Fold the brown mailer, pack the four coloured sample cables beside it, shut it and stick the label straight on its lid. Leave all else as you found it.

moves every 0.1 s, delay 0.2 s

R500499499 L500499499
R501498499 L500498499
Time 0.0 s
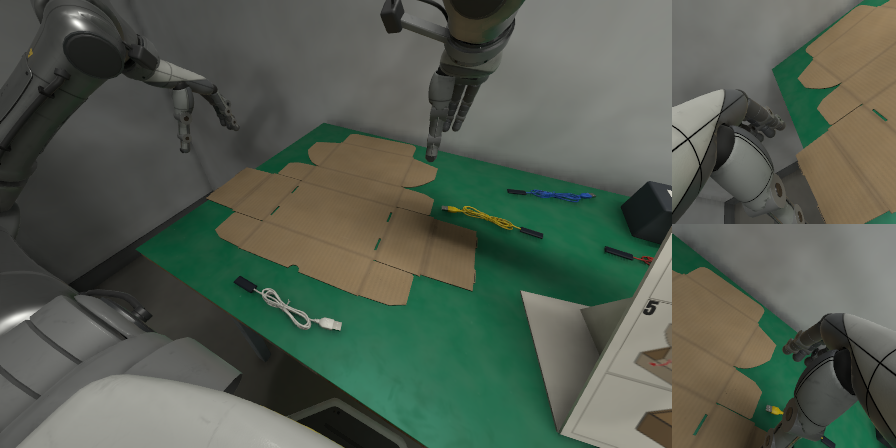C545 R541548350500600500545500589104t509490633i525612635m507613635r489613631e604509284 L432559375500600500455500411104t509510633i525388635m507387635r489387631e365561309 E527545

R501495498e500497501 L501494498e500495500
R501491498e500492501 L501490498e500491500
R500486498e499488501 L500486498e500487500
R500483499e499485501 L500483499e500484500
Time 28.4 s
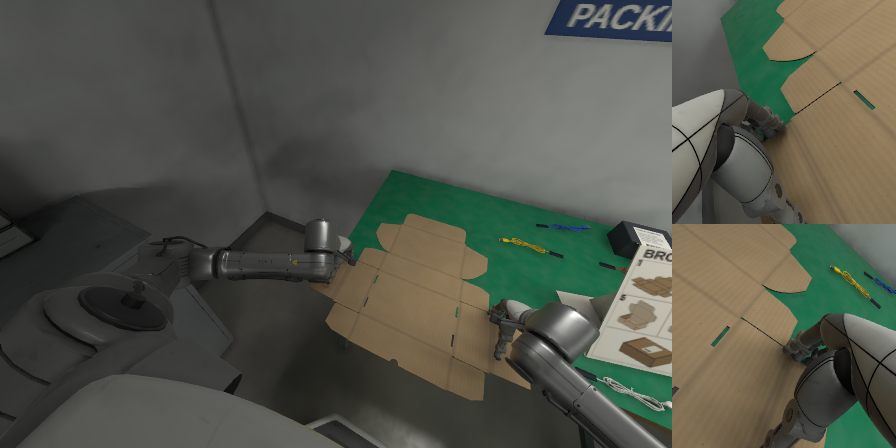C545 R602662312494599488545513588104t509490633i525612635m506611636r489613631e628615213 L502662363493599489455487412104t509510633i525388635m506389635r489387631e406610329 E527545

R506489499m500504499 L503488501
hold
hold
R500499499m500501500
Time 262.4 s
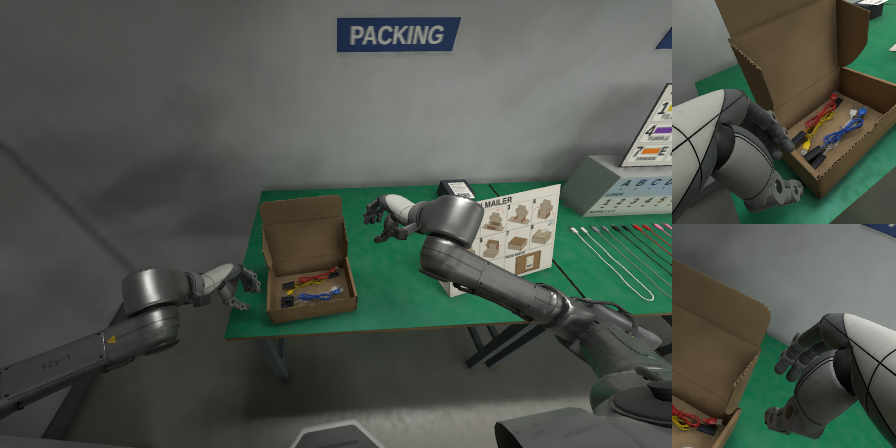C545 R523613358469593518475474593039t514523634i525578635m506578635r488579632e617613290 L440646329539592492480500402033t515474634i525425636m506425636r488424631e354595247 E492545

hold
hold
L500499498
hold
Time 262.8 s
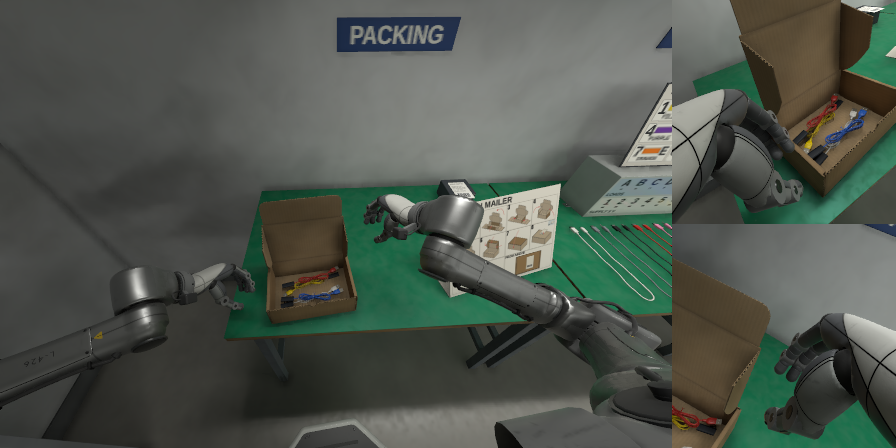C545 R523614358469593517475474593039t514523634i525578635m506578635r488579632e617613290 L439646329541591491479500402033t515474634i525425636m506425636r488424631e351591244 E492545

R502500498
hold
R501499499
hold
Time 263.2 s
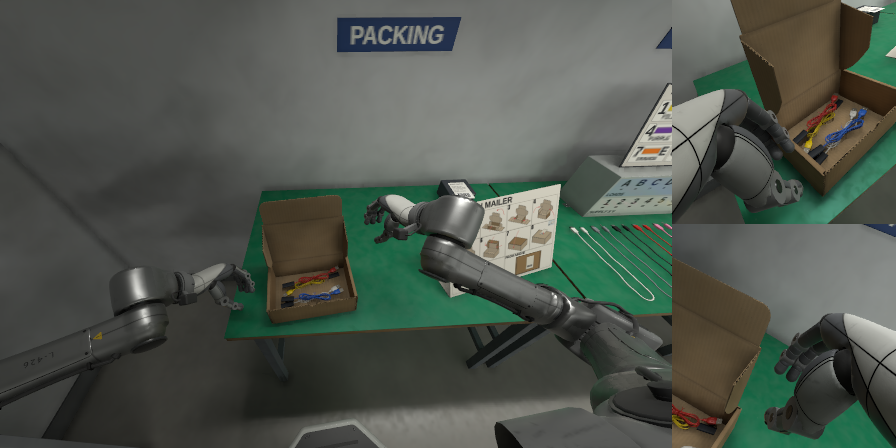C545 R523614358469593517475474593039t514523634i525578635m506578635r488579632e617613290 L439646329541591491479500402033t515474634i525425636m506425636r488424631e351591244 E492545

hold
R481491501504502498500 L493501509501510500500t500502500i500497500m500498500r500498500
R461483503507504496500 L486502520501521501500t499505500i500494500m500494500r500494500
R451480505509505494500 L480501526501525502500t499508500i500491500m500491500r500491500
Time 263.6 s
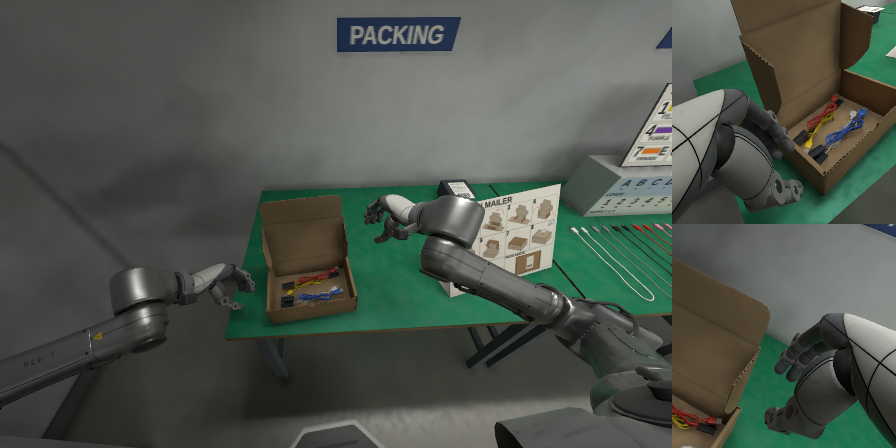C545 R523613358469593518476474593039t514523634i525578635m506578635r488579632e617613290 L439646329541591490477500403033t515474634i525425636m506425636r488424631e351591245 E492545

R451481505509505494500 L478500527502525502500t498510500i500490500m500490500r500490500
R453480503509505495500 L480499525502524502500t498511500i500489500m500490500r500490500
R454479501509505495500e442492536 L483498523502524502500t498511500i500489500m500490500r500489500
R454479501509505495500e443487533 L485498522501525502500t498511500i500489500m500489500r500489500
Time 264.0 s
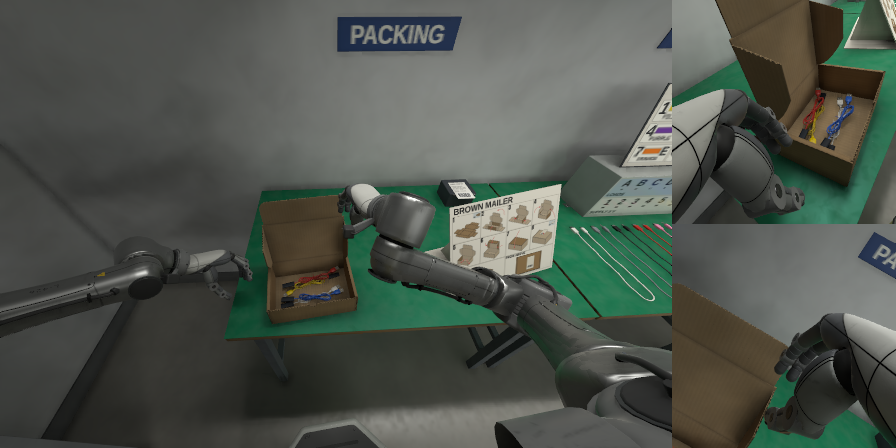C545 R503605361478592532480464591039t514523634i525578635m506578635r488579632e596616306 L430648339533592479444501417053t513483634i525414636m506414636r488414631e350573260 E492545

R455480504508505495500e444485528 L485498523501526501500t498511499i500490499m500489499r500489500
R458484508507505496500e451485522 L485500525501526501500
R465488513507504497500 L488503527502525502500i500496500m500496500
R478495520 L496509533501522502500
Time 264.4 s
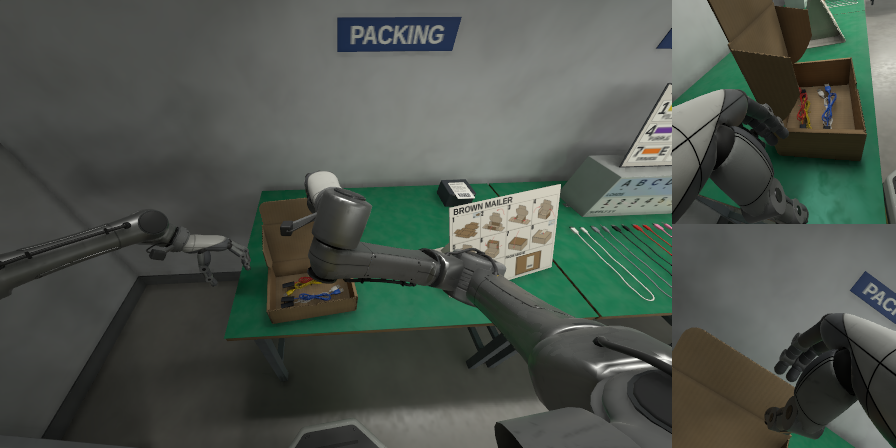C545 R484597363488589545484454587039t514523634i525578635m506578635r488579632e571612320 L423648349522593471418502443081t511497634i525401635m506400635r488399631e356572274 E492545

R491501524 L505516538501518502500
R499503517500499500500 L517522539501511502500
L526525535
L534523525
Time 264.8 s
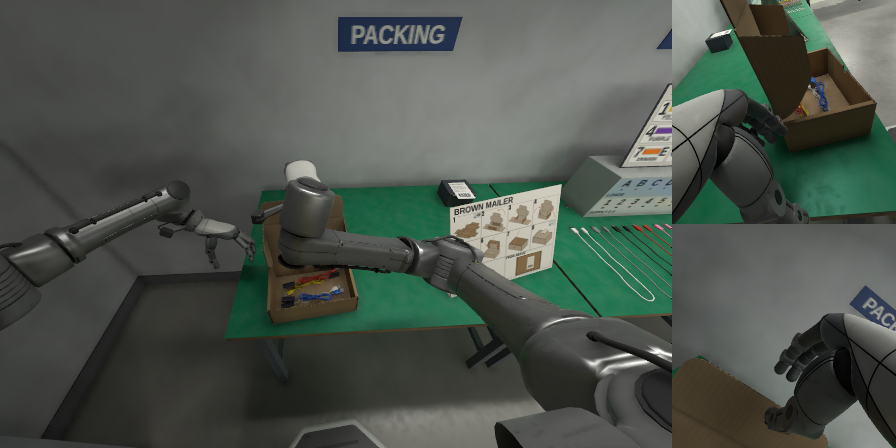C545 R475595372492587549485450586039t514523634i525578635m506578635r488579632e561607325 L421654363513594468405502469086t510500634i525398636m506398635r488398631e371579291 E492545

L539519516
L542515509e534509518
R501501499 L544512506e530507515
R502511501499500500500 L545511505e530507513
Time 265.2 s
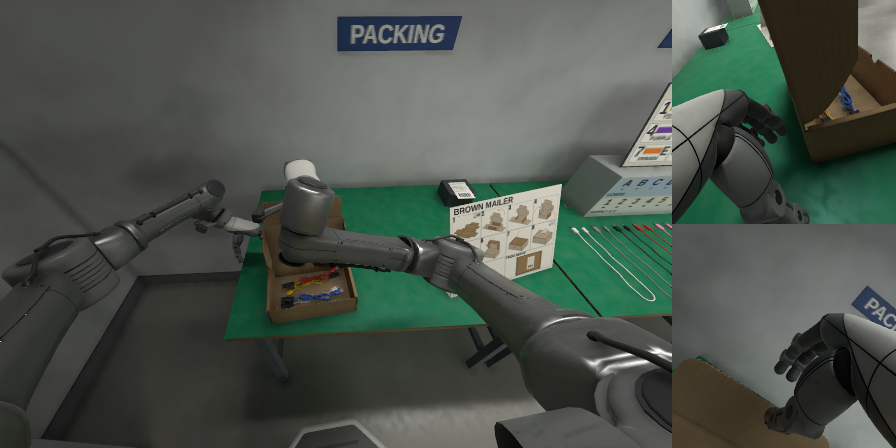C545 R475596372492587549485450585039t514523634i525578635m506578635r488579632e560607325 L435663373511594467404501471086t510500634i525398636m506398636r488398631e389586304 E492545

R501522502 L543511503
R501526502498500500500 L536507499
R500525502498500500500e506508494 L527503495
R500515500 L519500491
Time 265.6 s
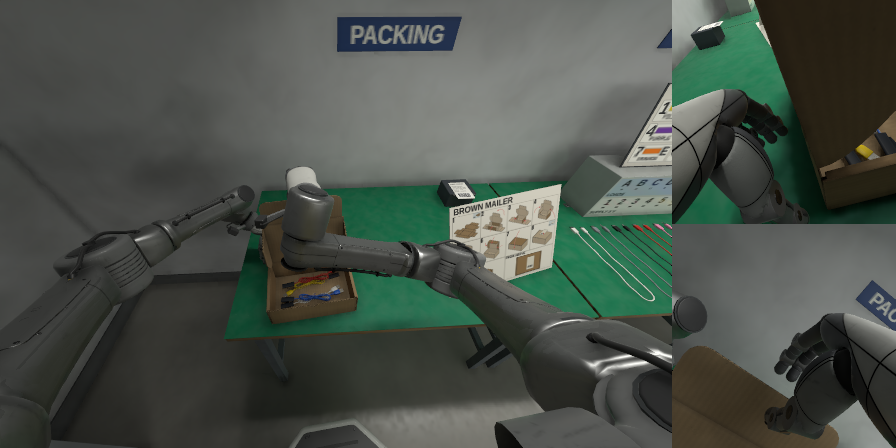C545 R475602373492587548485451586039t514523634i525578635m506578635r488579632e561609323 L453668376511594467404500471086t510500634i525398636m506398636r488398631e400589309 E492545

R500505499 L516500490
L509499493500500500500
hold
hold
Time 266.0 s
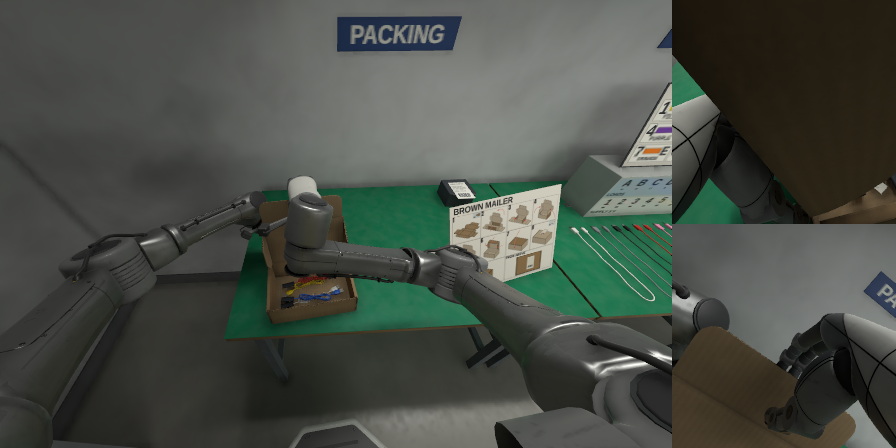C545 R475608374492588547485453587039t514523634i525578635m506578635r488579632e563611321 L461669373510594467404500471086t510500634i525398636m506398636r488398631e401591309 E492545

hold
L501499498
hold
Rt501504500i500497500m500497500r500496500
R501499497t501506500i500496500m500496500r500495500
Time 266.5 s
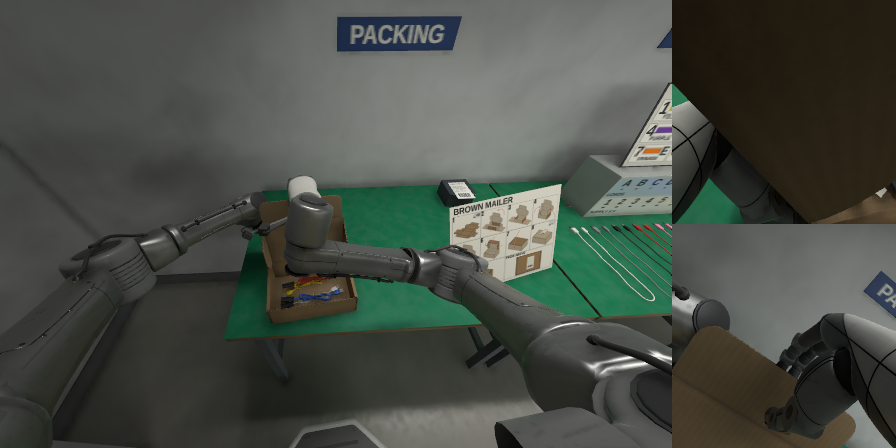C545 R475608374492588547485453587039t514523634i525578635m506578635r488579632e563611321 L462669373510594467404500470086t510500634i525398636m506398636r488398631e401591309 E492545

Ri500496500m500496500r500495500
R501499496t501505500i500496500m500496500r500494500
R501498496t501504500i500496500m500496500r500494500
Rt501504500i500496500m500496500r500494500
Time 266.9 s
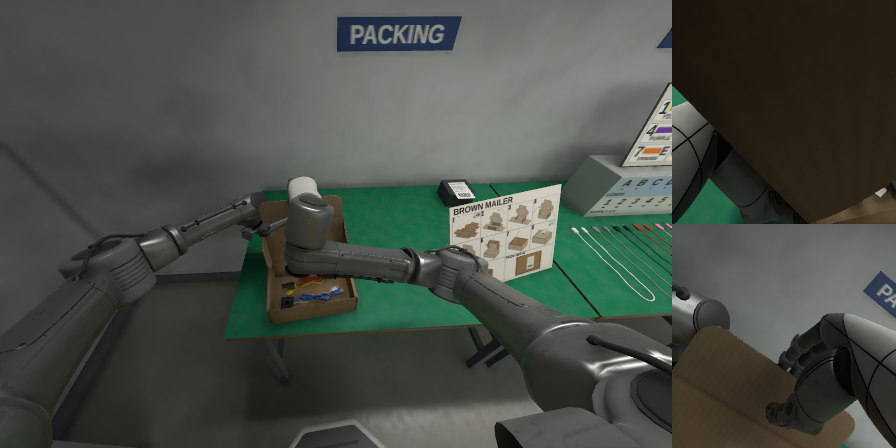C545 R475608373492588547485453587029t515529634i525574635m506574635r488574632e563611321 L462669373510594467404500470086t510500634i525398636m506398636r488398631e401591309 E492545

R501499497t501504500i500496500m500496500r500494500
R501499496t501504500i500495500m500496500r500494500
R501499496t501504500i500495500m500496500r500494500
R501499497t501504500i500495500m500496500r500494500
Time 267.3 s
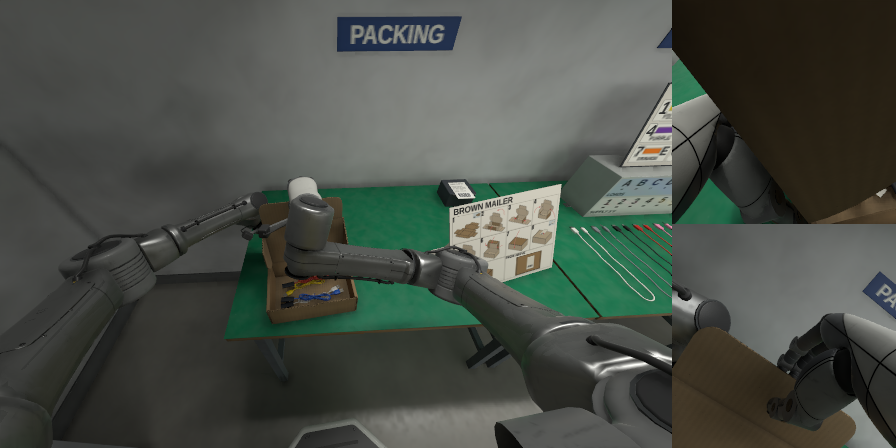C545 R475607372492588547485453587019t516534634i525568635m506569635r488566632e563612321 L462669373510594467404500470086t510500634i525398636m506398636r488398631e401591309 E492545

R501499497t501504500i500495500m500496500r500494499
R501499496t501504500i500495500m500496500r500494499
Rt501504500i500495500m500495500r500498500
R501500497t500499500i500495500m500495500
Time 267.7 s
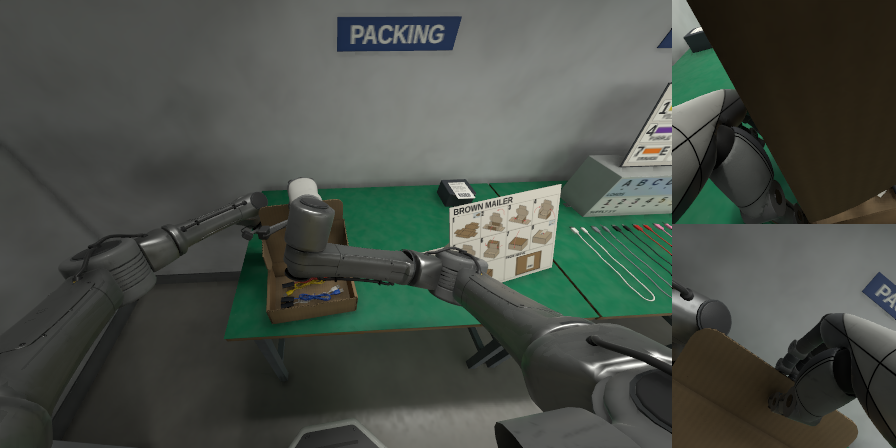C545 R475607371492588547485453587008t517538634i525562635m506564635r488559632e563612320 L462669373510594467404500470086t510500634i525398636m506398636r488398631e401591309 E492545

R502501490501500500500i500495500m500495500r500500499
R504502479505500501500i500499500m500495500
R505505474510500502500t501507499i499497499m500500499r500498499e510512489
R505509475515501503500t502514496i499495497m500500498r500499500e514512487
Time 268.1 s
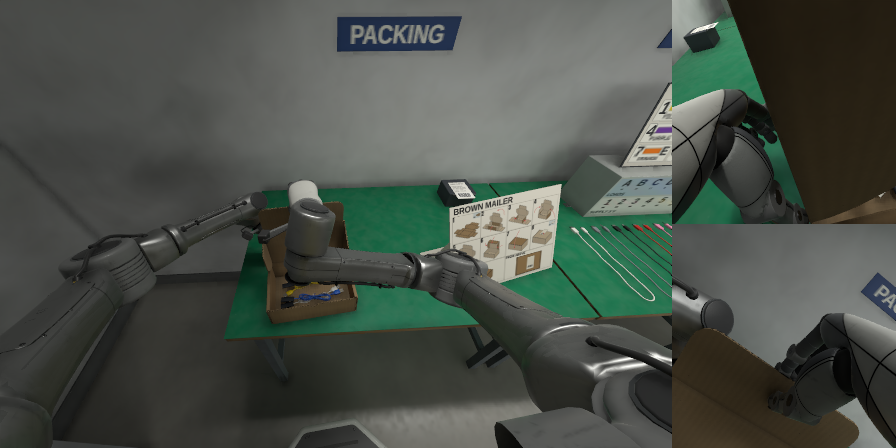C545 R475608368492587548485451586004t516538635i525557636m506558635r488559631e563613320 L462669373510594467404500470086t510500634i525398636m506398636r488398631e401591309 E492545

R505512479517500503500t502519494i498492496m500498498r500498499e516513486
R503514484518500503500t501516494i498490496m500496498r500496499e516512486 L500499499
R502517488519500503500t501514495m500495498r501495498e515510487
R502520492519500503500t500512496e514509488
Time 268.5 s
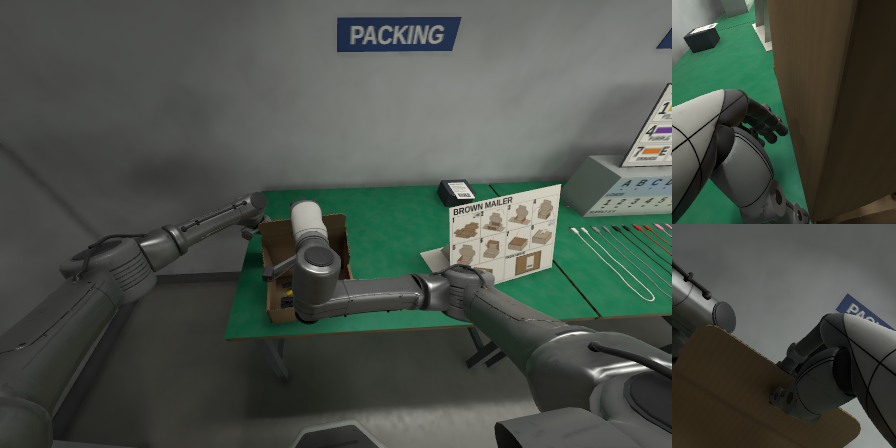C545 R477610360488574566487433573000t517543633i525558635m507559635r488560632e568618315 L462669373510594467404500470086t510500634i525398636m506398636r488398631e401591309 E492545

R501523496518500503500t501513495m499495498r500496498e511508490
R500526499518500503500t501512496m499495498e508507492
R500528501518500503500t501511496e505505493
R500529502518500503500t501512495r500497499
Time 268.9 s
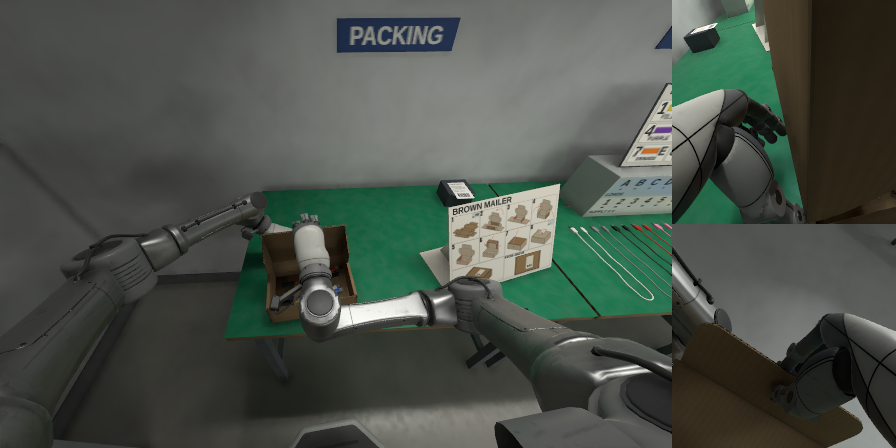C545 R477615357486552584491415552000t518546633i526559636m507560635r489560632e573622311 L461669374510594467404500470086t510500634i525398636m506398636r488398631e401591310 E492545

R499529504517500503500t501513495r500498499
R499529507517499503500t501514494r500499500
R499523508513499502500t501514494m500495498
R499514505t501514495m500493497
